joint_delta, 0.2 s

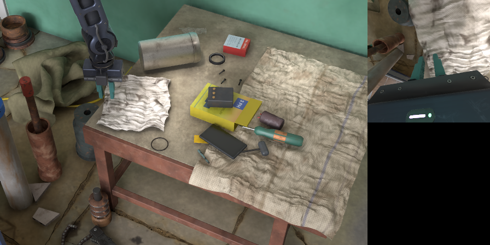R joints -17 75 -6 96 33 11 -65, 785 58 43, 0 1 -100, 73 -68 0, 23. Camera 172 -1022 1246, 44 51 -74, 76 -65 0

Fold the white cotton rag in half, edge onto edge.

R501505502496499499500500
